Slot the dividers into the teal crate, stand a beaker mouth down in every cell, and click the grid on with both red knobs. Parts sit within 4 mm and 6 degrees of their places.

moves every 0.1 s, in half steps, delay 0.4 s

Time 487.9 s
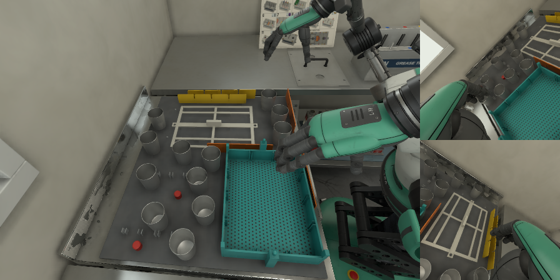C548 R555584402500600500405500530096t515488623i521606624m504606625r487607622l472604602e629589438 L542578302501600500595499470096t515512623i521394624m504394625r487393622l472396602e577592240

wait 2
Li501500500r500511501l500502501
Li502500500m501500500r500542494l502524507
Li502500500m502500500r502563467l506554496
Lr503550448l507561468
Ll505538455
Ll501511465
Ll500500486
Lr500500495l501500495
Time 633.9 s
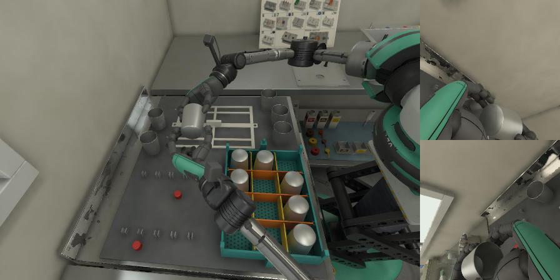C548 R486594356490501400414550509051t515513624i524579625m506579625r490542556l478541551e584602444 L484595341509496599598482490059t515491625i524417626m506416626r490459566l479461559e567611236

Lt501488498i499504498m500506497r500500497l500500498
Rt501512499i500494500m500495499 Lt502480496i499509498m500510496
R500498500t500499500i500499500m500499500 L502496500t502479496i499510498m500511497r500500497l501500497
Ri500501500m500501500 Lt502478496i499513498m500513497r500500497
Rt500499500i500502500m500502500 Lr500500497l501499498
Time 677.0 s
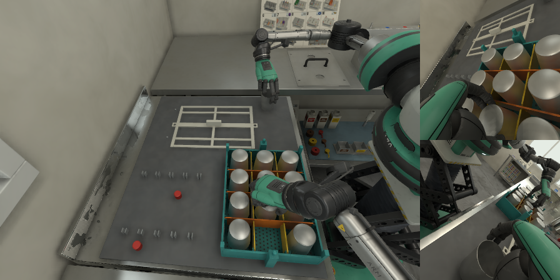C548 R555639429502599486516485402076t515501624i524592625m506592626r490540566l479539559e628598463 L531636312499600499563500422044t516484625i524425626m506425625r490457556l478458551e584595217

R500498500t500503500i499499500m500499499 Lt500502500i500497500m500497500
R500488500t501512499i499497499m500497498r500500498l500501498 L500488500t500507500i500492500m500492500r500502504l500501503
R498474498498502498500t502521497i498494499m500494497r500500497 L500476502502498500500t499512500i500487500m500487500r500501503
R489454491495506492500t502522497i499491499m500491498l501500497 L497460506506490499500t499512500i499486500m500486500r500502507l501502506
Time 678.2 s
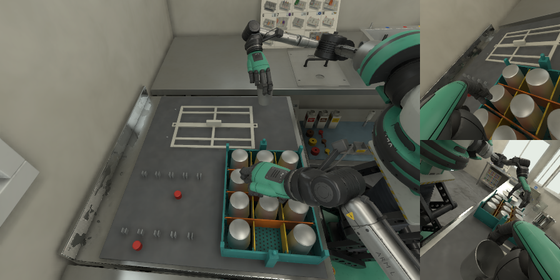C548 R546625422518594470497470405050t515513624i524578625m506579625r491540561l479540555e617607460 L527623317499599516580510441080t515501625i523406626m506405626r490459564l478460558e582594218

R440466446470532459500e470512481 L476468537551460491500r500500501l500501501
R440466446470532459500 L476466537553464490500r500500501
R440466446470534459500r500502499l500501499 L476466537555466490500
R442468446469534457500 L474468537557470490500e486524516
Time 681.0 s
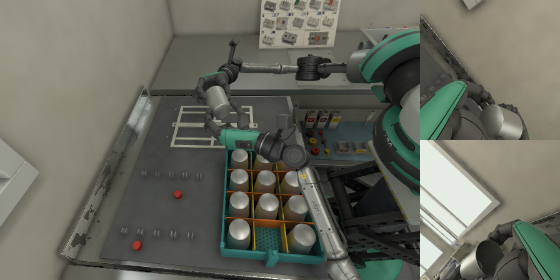C548 R500594372517498401402486484050t515513624i524578625m507578625r490542556l478542551e595621445 L503595359473497596595482526047t515485625i523422626m506423626r490460566l479461560e567627247

R500498500t500506500i500497500m500497500 L502498500t501479496i499510498m500511497l501500497
R500496500t500499500i500501500m500501500 Lt501478496i499512498m499513497r500500497l501500497
Rt500499500i500501500 Lr500500497
Rt500499500i500502500m500502500 L500498500r500500497l500500498
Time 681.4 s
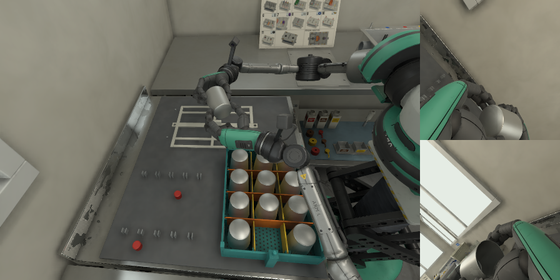C548 R501594372517498401402486483050t515513624i524578625m507578625r490542556l478542551e595621445 L503595359473497596595482526045t515485624i524424625m506424625r490460565l479461559e567627247

Rt500499500i500503500m500503500 Lt502478496r500500497l500500498
R500500502t500496500i500506500m500506500r500499501l500499501 L502498498
R497498514t500490500i499511500m500511500r500497503 L505498485r500499497l500499498
R493498527t500492500r500499506l501498505 L509500471
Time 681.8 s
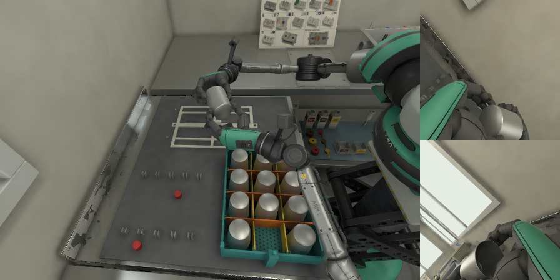C548 R500594372517498401402486484054t515510625i525579625m506579625r490542556l478542551e595621445 L503595359473497596595482526044t515484624i524425625m506425625r490460561l479461555e567627247

R493500529504498502500t500496500r500499505l500499504 L511502467498500498500
R494506525509494507500l501499506 L511502469492500497500r499499498l500499498
R494516525518488516500t500501500r500500502 L514504460479498492500
R493528529525480524500r500500502l501499503 L519506448469496487500
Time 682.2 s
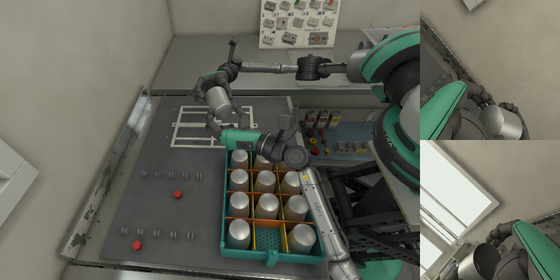C548 R500594374517498401402486484070t515503625i524588626m507588626r490540558l478541552e595621445 L504595357473497596595482526044t515484624i524425625m506425625r490459558l479460553e568627246

R493534531533476531500r500500502 L524508437460496484500r500498499l500499500
R495538529538472534500r500500502l500500501 L525508435454496483500e507426451
R497538528540472536500r500500502 L527510435450494481500e504428461
R497538528540470536500 L527510435450494479500
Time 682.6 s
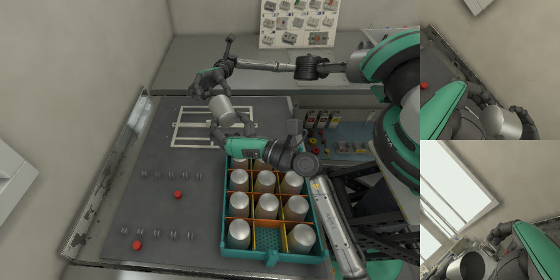C548 R499596379522508403405481477074t515502625i524591626m507591626r490540563l479539558e593620444 L506596349472507596594481529044t515484624i524425625m506425625r490458556l478459551e570623239

R497540528540470536500 L528512437450494479500
R499540526540470536500 L526512437450496479500
R500540524540472536500 L526512437450496479500
R500540524540472538500 L524512437450494481500
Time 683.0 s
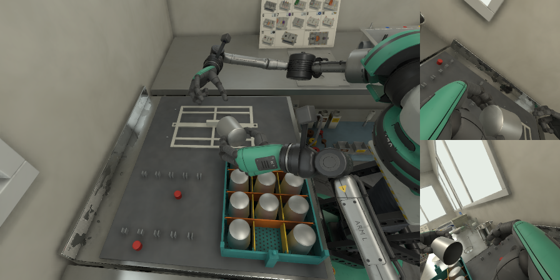C548 R498604385533534412415470456074t515502625i524591625m507591626r490540565l479539559e584615439 L511599338471534589591480537044t515484624i524425625m506425625r490457556l478458551e572610229

R500540524540470538500 L524514439450494481500
R501542526542470536500 L524514439450494479500
R501542526540472536500 L524514439450494479500
R500542524540472536500 L524516439450494481500t500478496m501512497e489464507
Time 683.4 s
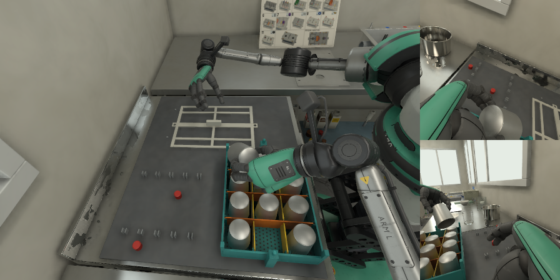C548 R498615392536567436438466429074t515502625i524591625m507591626r490540566l479539559e576607434 L517603322477569568586481548044t515484624i524425625m506425625r490457556l478458551e572601227

R502542524540470536500 L524516441450494481500e492452503
R504542524540470536500e514496523 L522516441452494481500e496446502
R504548522536474533500 L521520448456494480500e502442498
R502546520529478529500 L518524456462496484500e508440497
